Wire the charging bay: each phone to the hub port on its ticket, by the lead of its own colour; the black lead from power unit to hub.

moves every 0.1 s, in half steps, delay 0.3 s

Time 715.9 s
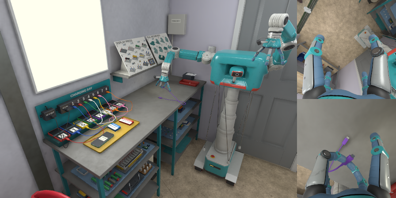C525 R530661649489599509562500579007t500490611i576500622m500510611r416500618e562590708 L670567509500600500417500556126t500573623i573500623m500427623r427500623e720546550

B547500503
B551500503
B557500503
B561501504
B565501504
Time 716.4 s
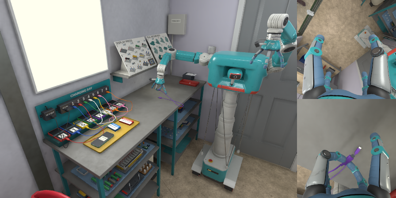C525 R518661632489599509562500579007t500490611i576500622m500510611r416500618e551590691 L658567492500600500417500556126t500573623i573500623m500427623r427500623e708546533

B567501503
B570501502
B570501501
B572501500
B571501500
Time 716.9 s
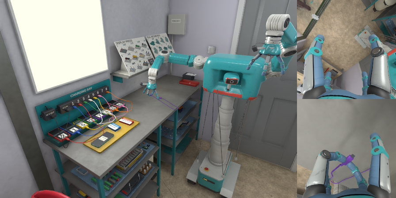C525 R499661602489599509561500579007t500490611i576500622m500510611r416500618e532590662 L640567463500600500417500555126t500573623i573500623m500427623r427500623e690546505

B570501500
B567501499
B565501498
B561501498
B559501499
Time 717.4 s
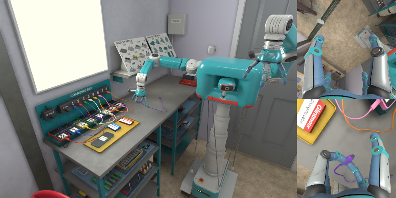C525 R478661567489599509561499580007t500490611i576500622m500510611r416500618e510590628 L620568430500600501416500554126t500573623i573500623m500427623r427500623e669546473

B554501499
B547501499
B542501498
B535501498
B529501498
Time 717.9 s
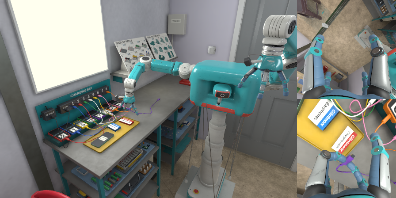C525 R460662539489599509560499580007t500490611i576500622m500510611r416500618e492590600 L602568402500600501416500554126t500573623i573500623m500427623r427500623e652546445

B523501497
B515501496
B507501496
hold
hold
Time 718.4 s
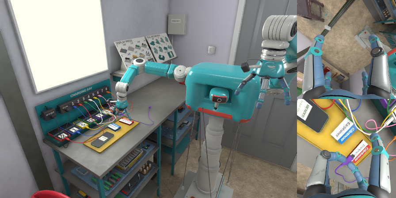C525 R450661523489599509560499580007t500490611i576500622m500510611r416500618e481590584 L593568386500600501416500554126t500573623i573500623m500427623r427500623e642546430

hold
hold
hold
hold
hold
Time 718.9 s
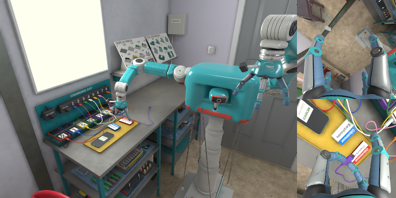C525 R449661523489599509561500580007t500490611i576500622m500510611r416500618e481590583 L592567386500600500416500554126t500573623i573500623m500427623r427500623e641546428

hold
hold
hold
hold
hold
